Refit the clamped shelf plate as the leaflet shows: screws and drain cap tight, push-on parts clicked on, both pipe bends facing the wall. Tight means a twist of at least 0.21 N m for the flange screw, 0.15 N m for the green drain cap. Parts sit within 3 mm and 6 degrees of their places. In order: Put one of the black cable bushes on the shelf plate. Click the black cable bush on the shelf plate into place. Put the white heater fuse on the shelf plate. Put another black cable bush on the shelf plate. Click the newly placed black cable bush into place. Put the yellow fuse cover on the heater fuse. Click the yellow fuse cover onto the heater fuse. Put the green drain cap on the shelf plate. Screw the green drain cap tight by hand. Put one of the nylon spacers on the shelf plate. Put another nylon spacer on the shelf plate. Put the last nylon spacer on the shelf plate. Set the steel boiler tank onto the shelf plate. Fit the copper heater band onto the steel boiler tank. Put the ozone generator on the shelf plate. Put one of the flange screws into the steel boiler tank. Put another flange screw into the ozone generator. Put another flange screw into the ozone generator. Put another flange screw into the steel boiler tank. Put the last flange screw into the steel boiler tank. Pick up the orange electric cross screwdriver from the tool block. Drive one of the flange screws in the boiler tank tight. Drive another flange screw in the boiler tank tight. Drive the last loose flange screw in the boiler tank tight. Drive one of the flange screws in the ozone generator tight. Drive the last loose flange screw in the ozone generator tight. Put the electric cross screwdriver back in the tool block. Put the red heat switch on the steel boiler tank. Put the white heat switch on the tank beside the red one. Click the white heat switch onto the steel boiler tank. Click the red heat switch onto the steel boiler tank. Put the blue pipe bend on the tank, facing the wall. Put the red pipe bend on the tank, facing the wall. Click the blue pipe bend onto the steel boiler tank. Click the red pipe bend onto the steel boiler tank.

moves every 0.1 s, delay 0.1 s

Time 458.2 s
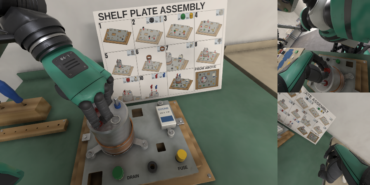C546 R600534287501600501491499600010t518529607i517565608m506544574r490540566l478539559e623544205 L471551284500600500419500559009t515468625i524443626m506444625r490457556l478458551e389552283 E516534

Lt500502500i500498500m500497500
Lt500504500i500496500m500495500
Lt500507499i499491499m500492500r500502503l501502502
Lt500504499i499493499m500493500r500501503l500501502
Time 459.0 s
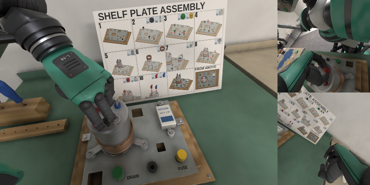C546 R600534287501600501491499600010t518529607i517565608m506544574r490540566l478539559e623544205 L471551284500600500419500559025t515473624i523433625m506434625r490459562l478460556e389552283 E516534

L496474506501499500500r500500502
L489473516501497500500r500500502
L481481528501495499500l501500502e494490497
L475492538501494499500r500501501e487493489
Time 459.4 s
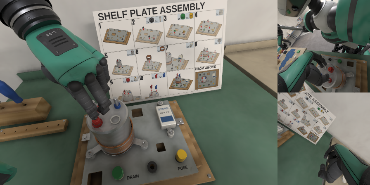C546 R600535287501600501491499600010t518529607i517565608m506544574r490540566l478539559e623544205 L469542287500600501418499557028t515475624i524432625m506431625r490459565l478460558e392549287 E516534

L472499543502494499500e486493486
L471500545502494499500e486488486
L471500545502493499500e490489490
L471500545503493500500e496494497
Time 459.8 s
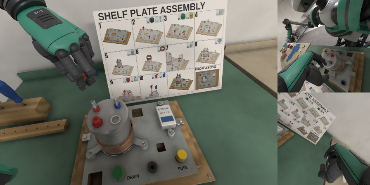C546 R600534287501600501491499600010t518529607i517565608m506544574r490540566l478539559e623544205 L458540304502600503413501550028t515475624i524431625m506431625r490460566l479461559e387545282 E516534

L471500545503493500500e498493499
L471500545503493500500e500492502
L471500545503493500500e502493504
L471500544503493500500e505493508
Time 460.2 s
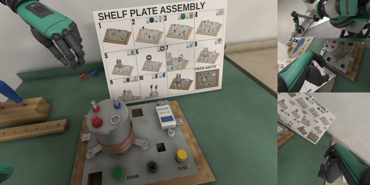C546 R600534287501600501491499600010t518529607i517565608m506544574r490540566l478539559e623544205 L445539323503600506409500541028t515475624i524431625m506431625r490460566l479460559e385542281 E516534

L471499545502493500500e508492511
L472500545503494500500e510491513
L472500545503494500500e512490515
L472500545503493500500e514488516
